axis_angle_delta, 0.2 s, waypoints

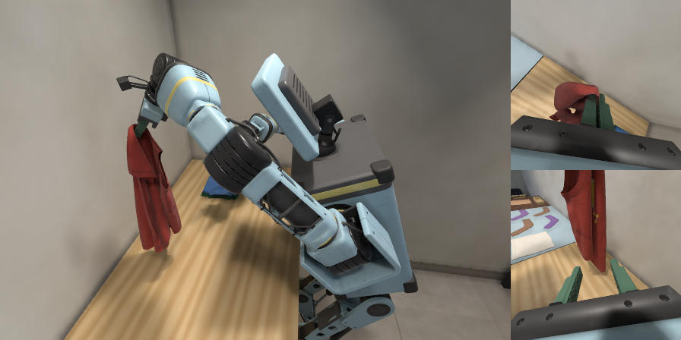R 487 -131 1120, 57 72 -39, 82 -51 25, 50. L 618 71 1340, 62 -2 -79, 27 -93 24, 3. Base. Camera 201 704 1650, 12 -84 -54, -99 -14 1

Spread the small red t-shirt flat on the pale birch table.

right position: 0.5 1.3 0.1; rotation: 0.38 0.51 -0.77 3.9
left position: 0.8 0.6 0.4; rotation: 0.64 -0.46 0.62 6.5; gripper: 0.0
base: 0.0 0.0 0.0
